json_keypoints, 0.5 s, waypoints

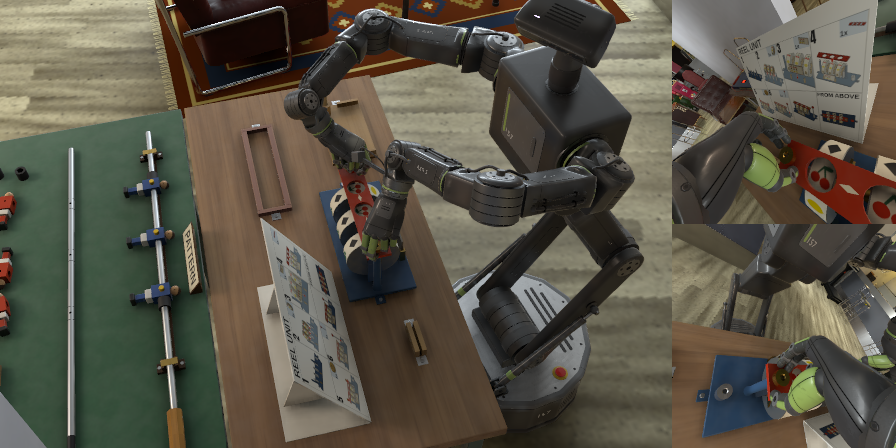R 450 -190 1026, -1 0 -100, -79 61 1, 36, tips 15 21 124, 24 72 125, 6 72 126, -10 40 66, -21 40 59. L 484 62 1028, 1 -2 -100, -73 -68 0, 36, tips 15 -21 124, 24 -72 125, 6 -72 126, -10 -41 66, -22 -39 60. Base. Camera 883 1036 2392, -19 -60 -77, -94 35 -4
{"right": {"points": [450.3, -190.6, 1145.6, 471.5, -207.2, 1025.3, 427.5, -172.9, 1025.8], "thumb": [14.6, 21.2, 124.2], "index": [23.8, 72.2, 125.4], "middle": [6.2, 71.7, 125.6], "ring": [-10.1, 40.1, 65.8], "little": [-21.2, 39.5, 59.1]}, "left": {"points": [482.1, 64.0, 1148.3, 463.1, 43.0, 1028.4, 503.9, 81.4, 1028.3], "thumb": [14.8, -21.1, 124.1], "index": [23.8, -72.1, 125.3], "middle": [6.1, -72.4, 125.6], "ring": [-10.2, -40.5, 66.1], "little": [-21.7, -38.7, 59.8]}, "base": [0.0, 0.0, 0.000]}

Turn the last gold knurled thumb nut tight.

{"right": {"points": [451.1, -189.0, 1147.1, 466.8, -187.2, 1027.0, 434.1, -190.9, 1027.2], "thumb": [14.7, 33.3, 124.2], "index": [23.8, 60.0, 125.4], "middle": [6.2, 61.7, 125.6], "ring": [-10.2, 40.3, 65.3], "little": [-20.9, 39.5, 59.1]}, "left": {"points": [481.4, 63.4, 1148.2, 481.3, 45.8, 1028.3, 483.4, 79.0, 1028.1], "thumb": [14.8, -32.7, 124.1], "index": [23.8, -59.9, 125.3], "middle": [6.1, -59.4, 125.6], "ring": [-10.3, -40.3, 65.3], "little": [-21.4, -38.6, 59.8]}, "base": [0.0, 0.1, 0.000]}
